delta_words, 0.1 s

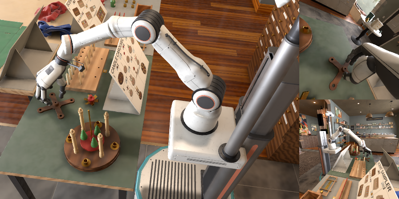R -382 1001 887, -1 100 1, -77 0 -63, 42, tips 21 35 176, 34 98 178, 9 98 178, -14 57 93, -31 56 85. Base. Camera 1059, 6 74 67, 100 -9 0

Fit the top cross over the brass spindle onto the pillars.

R left 1 down 21 near 1 tipaway 0 close 1t500501500m500500500r500500500l500499499 B500500500
